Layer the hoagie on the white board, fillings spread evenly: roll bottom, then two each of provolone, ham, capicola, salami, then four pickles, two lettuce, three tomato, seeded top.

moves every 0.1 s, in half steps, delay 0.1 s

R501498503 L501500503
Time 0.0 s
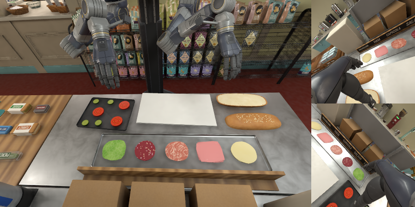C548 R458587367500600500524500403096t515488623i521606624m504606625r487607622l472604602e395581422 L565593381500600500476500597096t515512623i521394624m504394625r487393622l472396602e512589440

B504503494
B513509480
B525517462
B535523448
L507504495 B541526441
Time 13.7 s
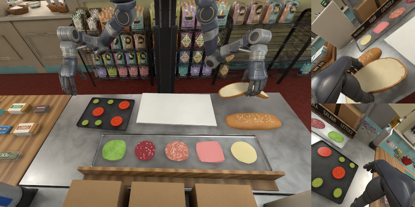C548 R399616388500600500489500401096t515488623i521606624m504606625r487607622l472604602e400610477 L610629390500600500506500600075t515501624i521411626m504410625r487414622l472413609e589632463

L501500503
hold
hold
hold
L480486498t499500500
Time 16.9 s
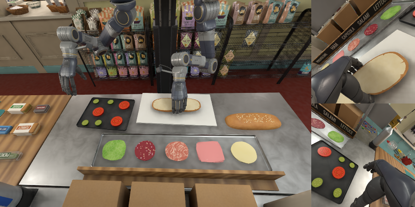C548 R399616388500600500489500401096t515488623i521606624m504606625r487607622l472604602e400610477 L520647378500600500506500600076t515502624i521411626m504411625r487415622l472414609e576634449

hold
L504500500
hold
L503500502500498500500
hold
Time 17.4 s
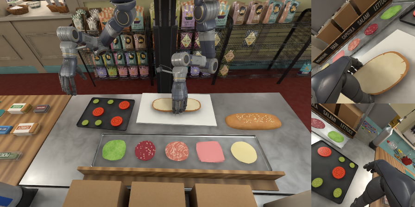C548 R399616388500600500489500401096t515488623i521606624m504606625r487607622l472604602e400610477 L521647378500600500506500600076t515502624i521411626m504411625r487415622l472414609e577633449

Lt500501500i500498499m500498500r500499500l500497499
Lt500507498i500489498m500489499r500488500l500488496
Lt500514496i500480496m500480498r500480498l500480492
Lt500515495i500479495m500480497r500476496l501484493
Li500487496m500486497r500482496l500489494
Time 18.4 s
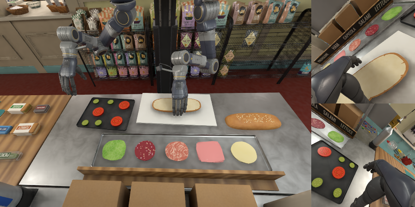C548 R399616388500600500489500401096t515488623i521606624m504606625r487607622l472604602e400610477 L521643378500600500505500600096t515519619i521387620m504387622r487386618l472389597e577632444

L501452503
L501476503
hold
hold
hold
Lm500501500
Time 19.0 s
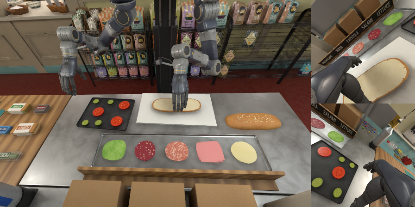C548 R399616388500600500489500401096t515488623i521606624m504606625r487607622l472604602e400610477 L521637379500600500506500600096t515520619i521387620m504387622r487386618l472389598e578630438

Lt500498501i498502501m500515501r500509502l500501501
Lt500495503i496504503m500546491r500541500l500518508
Lt500493504i495506503m501564465r502568475l505556502
Lm502549457r502559454l507569474
Lm502523465r503530451l505548456
Lr501507471l503518464
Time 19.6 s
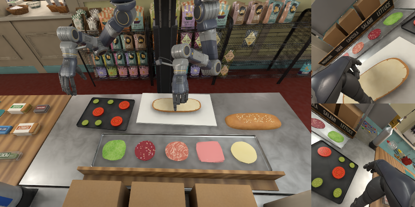C548 R399616388500600500489500401096t515488623i521606624m504606625r487607622l472604602e400610477 L521637379500600500505500600077t515514622i516393623m505451592r489453595l476444599e578630438

Lm500502493l501501485
Lr500500498
L502498501t500494501i499507502m500500498r500500499l500499496
L505484499t500491501i499512502
L510464494t500491501
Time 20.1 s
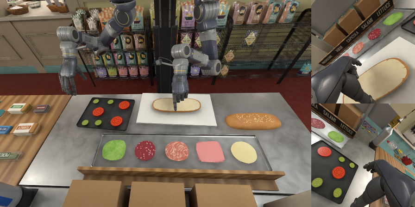C548 R399616388500600500489500401096t515488623i521606624m504606625r487607622l472604602e400610477 L521637378500600500505500600067t515509624i515397624m506456574r490460567l478461562e578630437

L528458479t500493500i500507500
L551466460t500494500i500505500
L571480444500498500500t500494500i500506500e535484488
L583492437t500493500i500506500
L586498434t500494500i500506500
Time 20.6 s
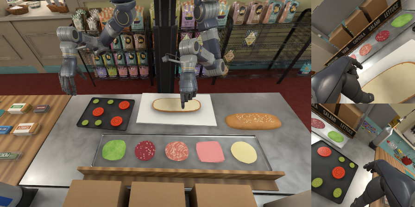C548 R399616388500600500489500401096t515488623i521606624m504606625r487607622l472604602e400610477 L531629370500600500505500600051t515498624i515409625m506456574r490460566l478461560e582626432

L585498433t500494500i500506500
L585498433498498499500t500495500i500506500
L586500432t500495500i500506500
L586500432t500495500i500505500e532476484
L585498433t500496500i500505500e533472480
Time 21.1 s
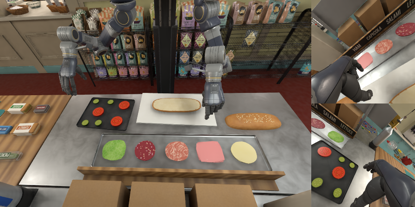C548 R399616388500600500489500401096t515488623i521606624m504606625r487607622l472604602e400610477 L554629351500600500504500600037t515490624i515419625m506456574r490460566l478461560e590622431

L585498433500498500500t500496500i500505500e528470479
L585500433t500497500i500505500e525468477
L585504433497498501500t500496500i500505500e521468475
L582510434t500496500i500505500e517470475
L569528445498498499500t500496500i500505500e509478480
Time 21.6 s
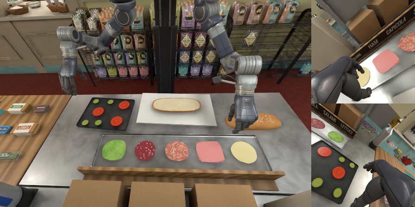C548 R399616388500600500489500401096t515488623i521606624m504606625r487607622l472604602e400610477 L577629332500600500503500600028t515484624i515426625m506456574r490460566l478461560e598613424

L552546458t500496500i500505500
L530552476t500496500i500505500
L512546491t500496500i500505500
L503528499t500496500i500505500
Lt500496500i500505500
